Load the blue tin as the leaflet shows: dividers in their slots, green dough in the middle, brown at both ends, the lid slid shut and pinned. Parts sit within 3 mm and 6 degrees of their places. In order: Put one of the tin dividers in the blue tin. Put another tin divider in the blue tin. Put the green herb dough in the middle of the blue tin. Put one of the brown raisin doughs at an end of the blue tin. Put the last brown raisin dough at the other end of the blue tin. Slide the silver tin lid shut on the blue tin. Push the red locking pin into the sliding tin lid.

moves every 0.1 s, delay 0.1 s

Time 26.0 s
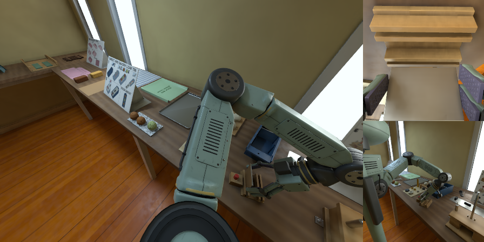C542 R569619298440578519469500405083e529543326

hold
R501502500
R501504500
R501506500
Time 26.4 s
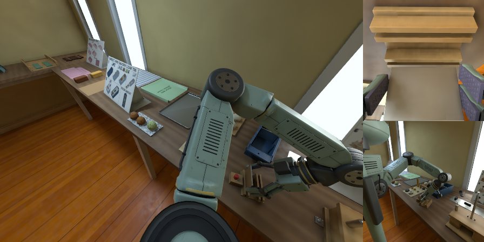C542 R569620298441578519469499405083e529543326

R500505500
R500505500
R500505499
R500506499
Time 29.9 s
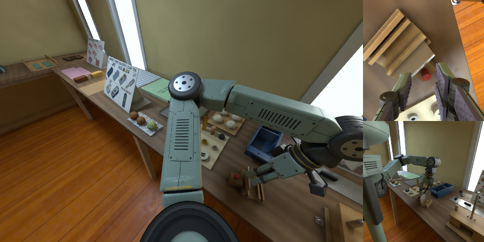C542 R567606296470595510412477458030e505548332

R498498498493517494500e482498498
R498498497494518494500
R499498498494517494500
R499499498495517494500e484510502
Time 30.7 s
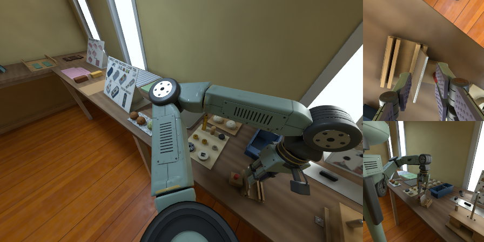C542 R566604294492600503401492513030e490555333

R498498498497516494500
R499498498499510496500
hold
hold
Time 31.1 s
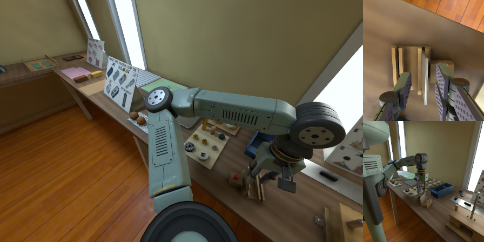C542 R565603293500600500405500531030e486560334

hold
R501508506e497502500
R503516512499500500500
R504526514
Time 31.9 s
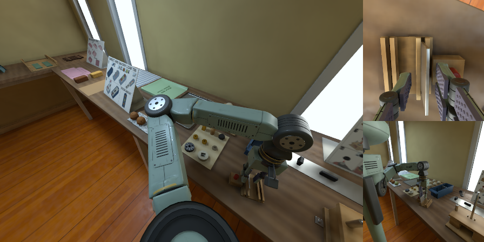C542 R567617299500600499405500531030e484568334

hold
hold
R500499500500500500470
hold
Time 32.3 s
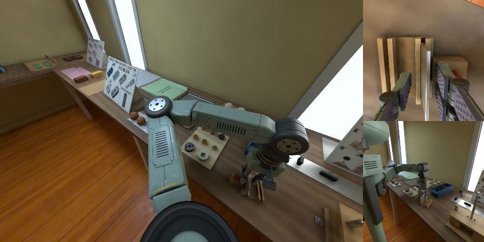C542 R567619299500600499405500531030e484569335

hold
hold
hold
hold
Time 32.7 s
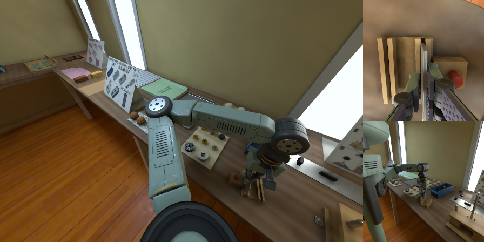C542 R567619299500600499405500531004e484569335

hold
hold
hold
hold
R500490500
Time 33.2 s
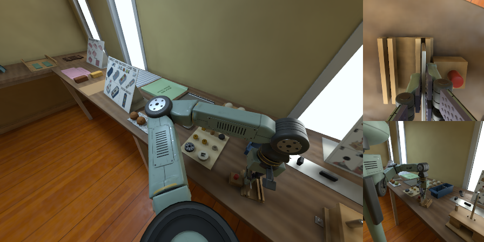C542 R567619299500600499405500531003e484569335

R500477500
R501463502
R504456504500498500500e500460491
R511457513500492501500e503456490
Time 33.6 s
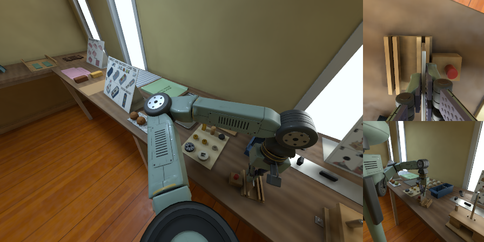C542 R567608299500600499405501531003e484560333

R519466522500487501500e510468493
R525481529500484500500
R528492532500482500500
R527499533501481500500
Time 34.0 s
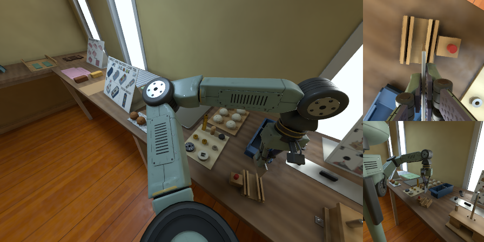C542 R575596309499600499401499512003e490550331

R527500532501481499500
R527501533501481499500e521502503
R527501533501481499500e523505504
R528501533501481500500
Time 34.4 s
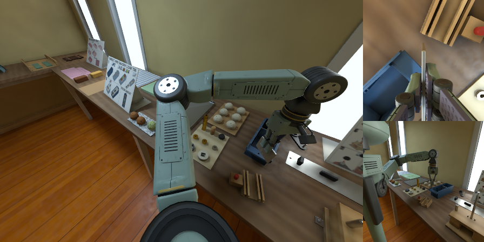C542 R586596322499600499401499485003e499550332

R528501532501482500500
R527502532501482500500
R526503532501482499500
R522506527501485499500
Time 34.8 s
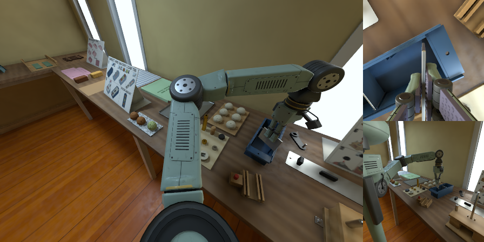C542 R596596334499600499407499463003e508550333

R516509519502489500500
R509507510502494500500
hold
R500501501
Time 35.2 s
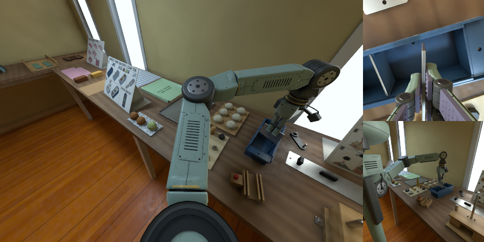C542 R603599343499600500415500448003e515551332

hold
hold
hold
R500506499
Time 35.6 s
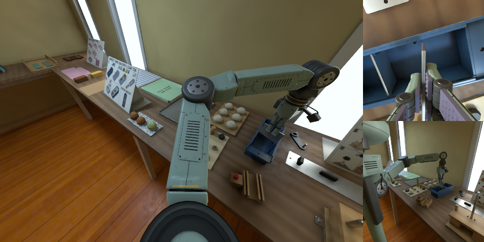C542 R603599343500600500415500448003e515551332

R500512499
R500515500499499500500
R500512500499497500500
R500507500500491500500
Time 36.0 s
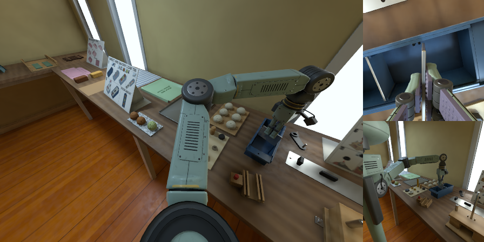C542 R603604343500600499416499446003e514554333

R500502500500485500500
R500500500500482500500
R500500500500483500500
R500500500501490500500
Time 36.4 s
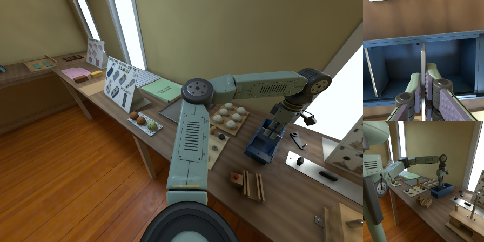C542 R603605343500600499430499429003e514553333

hold
R500500500500499500500
hold
hold
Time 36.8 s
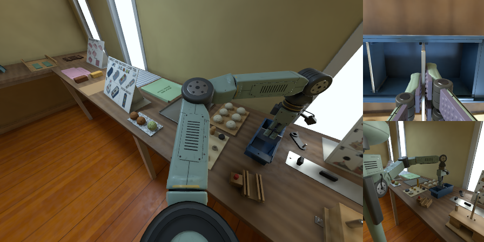C542 R603605343500600500433500426003e514552333

hold
R500501500
R501503501
R501505501
R500505500
R500503500
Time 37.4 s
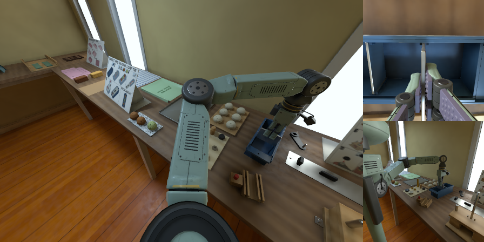C542 R603606343499600500432499426003e514553333

hold
hold
R500510500
R500520500500500499500
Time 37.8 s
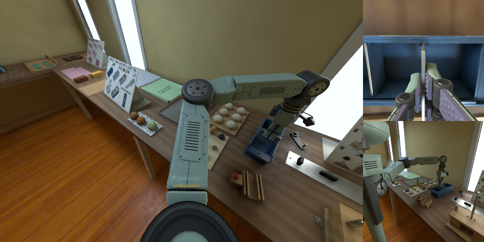C542 R603607343500600500432500426003e514554333

R500526500
R500526500
R500522500
R500515500
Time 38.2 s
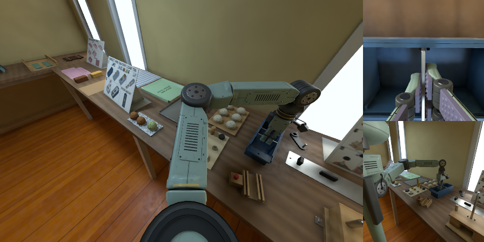C542 R603617343500600500432500426003e513559335

R500507500
hold
hold
R500501500500500500510
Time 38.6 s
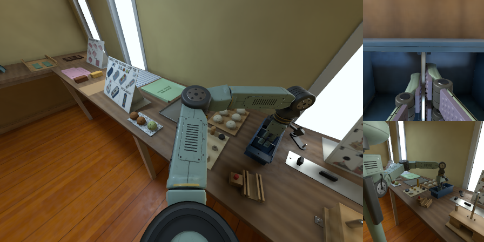C542 R603620343500600500432500426003e513560335

hold
hold
hold
hold
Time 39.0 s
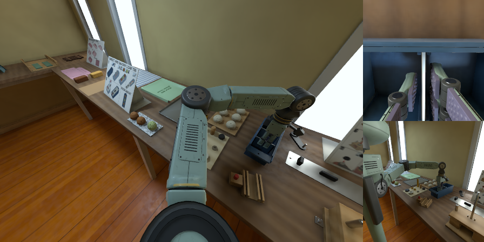C542 R603620343500600500432500426016e513560335

hold
R500487500
R499474500500500500540
R492464500500500500540
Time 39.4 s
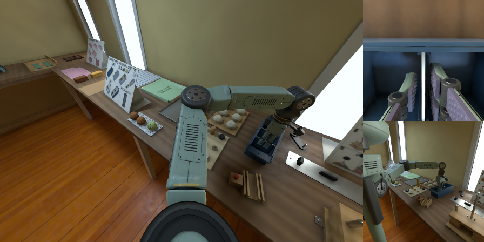C542 R603617343500600500432500426016e513557334

R481464499500500500540
R464475498500500500540
R450489497500500501540
R441497497500500501535
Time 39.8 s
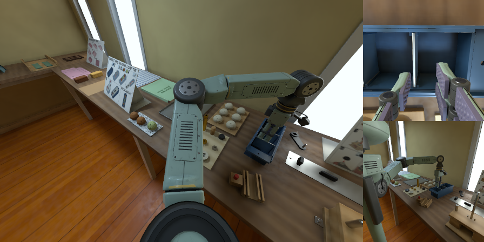C542 R593605342501600500432501426040e500552333

R440499496
R441501496
R441501496
R441500497
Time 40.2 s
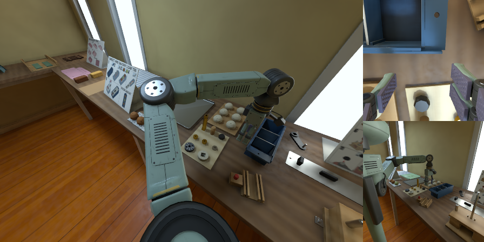C542 R569604340501600501432501426070e476552328

R440500497
R440500498
R442500499
R441501503
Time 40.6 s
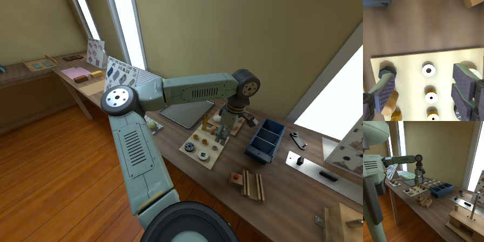C542 R544604339501600501432501426070e453554317

R442501507499499501500
R442501513
R445500517
R446501522e475496468
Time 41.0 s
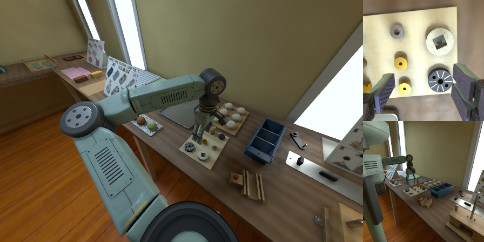C542 R520604343500600500433500426070e438560304

R446501526e480492470
R447500529e484499477
R449500529e488507485
R449501530e491507489
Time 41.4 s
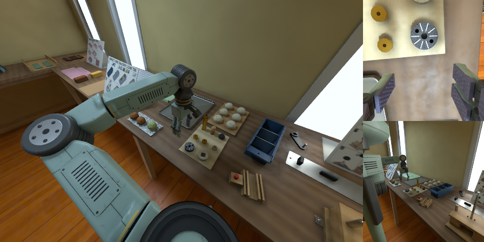C542 R501604352500600500433500426070e432558295

R449501530e493506491
R449500530e496502494
R450501529e499491494
R450505529e500491496
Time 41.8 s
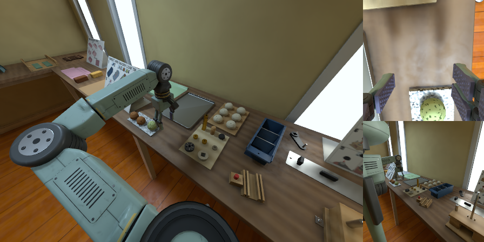C542 R477604365500600499433500426070e428559290

R454511527
R467520520
R483525512
R494518505
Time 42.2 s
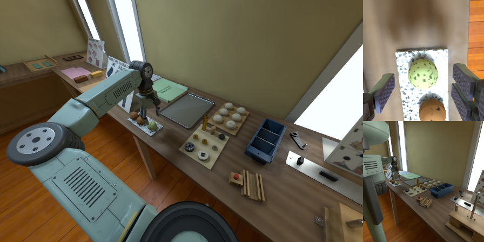C542 R461609374501600499433500426070e428560291

hold
hold
R501500500
hold
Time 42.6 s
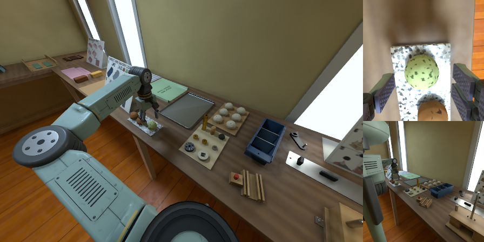C542 R459613375500600500433500426070e428563291

hold
R499509503
R499517504
R499521503
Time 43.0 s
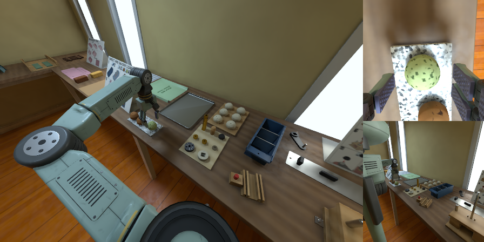C542 R459616376500600500433500426070e428563291

R500518501
R500510500
R500504500
hold
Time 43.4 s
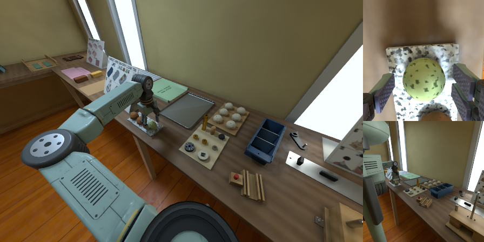C542 R459622376500600500433500426070e427567292

R500500500500500500473
hold
hold
hold
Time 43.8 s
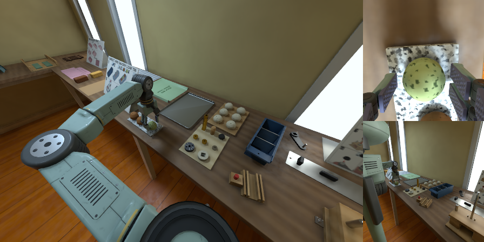C542 R459622376500600500433500426061e427567292

hold
hold
hold
hold
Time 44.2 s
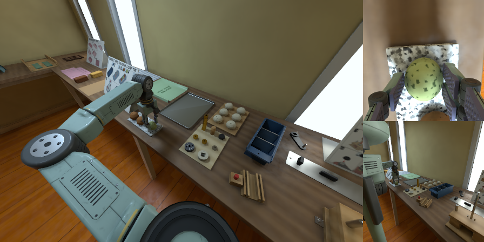C542 R459622376500600500433500426046e427567292

hold
hold
R500489500500500500497
R500476500
R503460499
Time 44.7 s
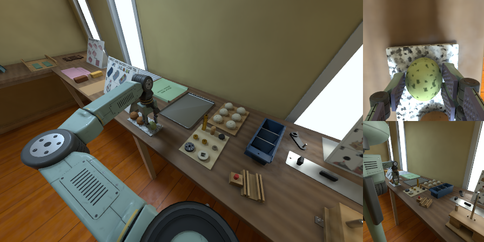C542 R459621376500600500433500426045e428566292

R508452496500498500500
R522458489500493500500
R536471482500488500500
R546485477500486500500
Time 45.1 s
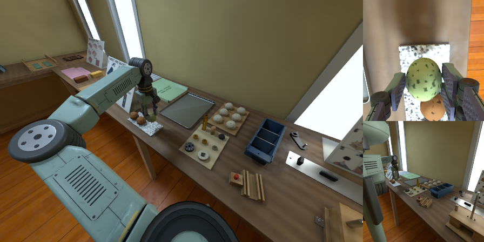C542 R465602373500600500438500422044e430556291

R549494475499484500500
R551499475499484499500
R552500475500484499500
R552500474500484499500
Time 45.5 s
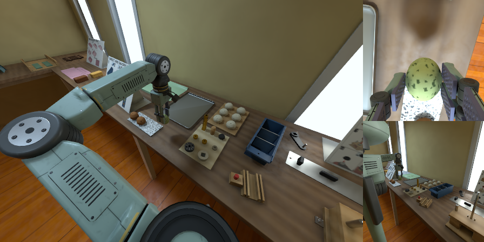C542 R483599364499600500454500411044e431552291

R552500474500484499500
R552500474499484500500e513492514
R552500475499484499500e515499520
R553500476500483499500e518498522
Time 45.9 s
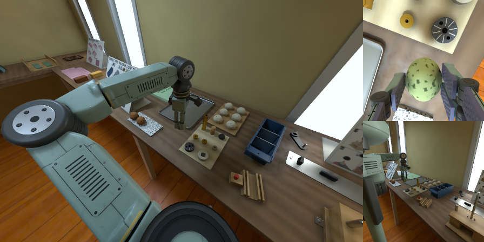C542 R507599353499600500478500402044e438547298

R554500478500483499500e523502528
R553500483500484500500e528499530
R556500487499483499500e534502534
R556500492500483499500e539502534
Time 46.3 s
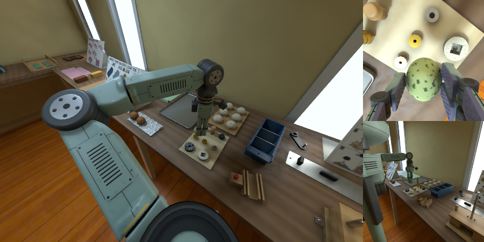C542 R529599345499600500502500400044e449546310

R557500496500484499500e543501533
R557500500500484500500e548506534
R557500503500484500500e550505530
R558501505500484499500
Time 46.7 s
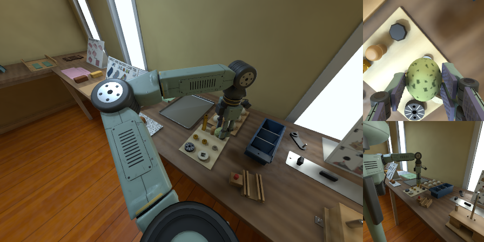C542 R552599343499600500526500403044e468548324

R557500507501484499500
R556500506501484499500
R557499507501484499500
R557500507500484499500e555510512
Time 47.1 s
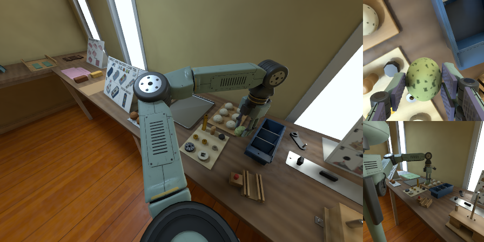C542 R573599346499600500545500411044e485546329

R556500507500484499500e555514510
R557501506500484499500e557509504
R553501506501485500500e553504498
R542504505501488500500e542504496
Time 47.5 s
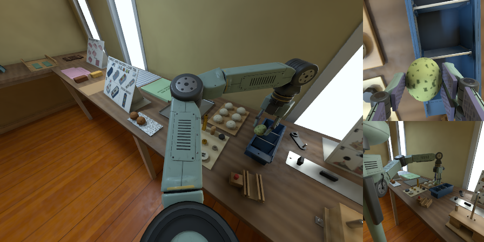C542 R600600349500600499566499425044e515550332

R529507505501492499500
R514505504501496499500
R504502502
hold
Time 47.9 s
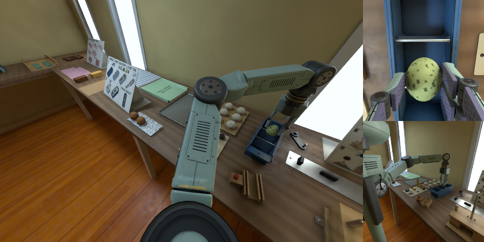C542 R610602350499600499574500432044e523551331

R499499500501500499500
hold
hold
R500511501
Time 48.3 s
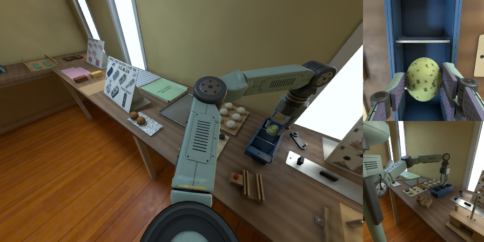C542 R610601350500600500574500432044e522551331

R501522502
R501531502
R500532500
R499532499
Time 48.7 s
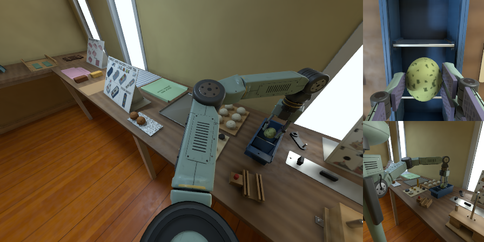C542 R610609351500600500574500432044e522554332

R499529500
R500522500
R501513500
R500506500
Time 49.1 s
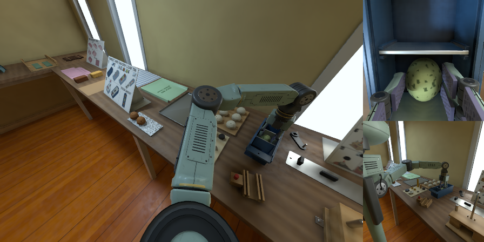C542 R610622350500600500574500432044e521560334

hold
hold
R500500500
R500500500500500500504
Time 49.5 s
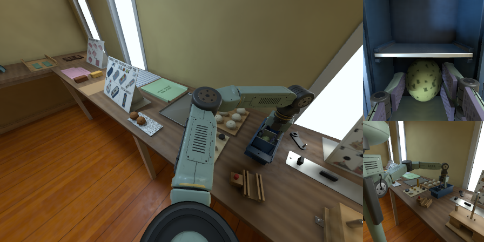C542 R610623350500600500574500432044e521560334

R500498500
R500495500
R500493500
R500494500
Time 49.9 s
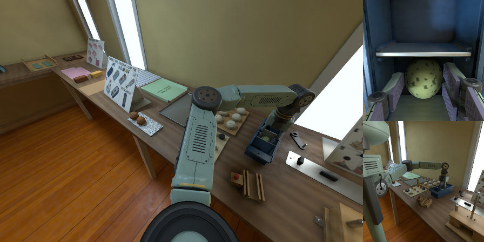C542 R610621350500600500574500432048e521559334

hold
R500499500
hold
hold
R500488500
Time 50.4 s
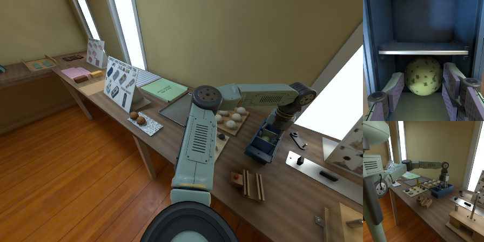C542 R610620350500600500574500432048e521559334

R499476500
R494465500500501500500
R486463500500502501522
R469474499500504501500
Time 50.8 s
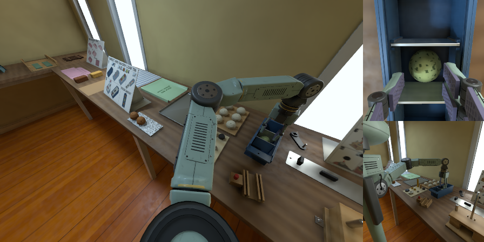C542 R607608351500600500573500431050e519553332

R454487498499505500500
R446496498499506500500
R443499498499507500500
R444500497500507501500
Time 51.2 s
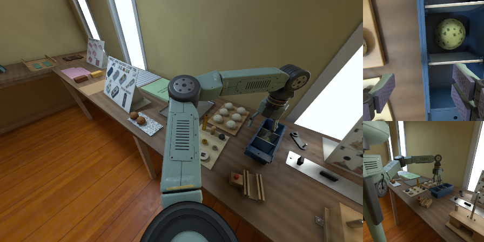C542 R590604349500600500567500426070e504550333

R444500498499507501500
R444501498499507501500
R444501498499507500500
R444500498500507500500e448508484
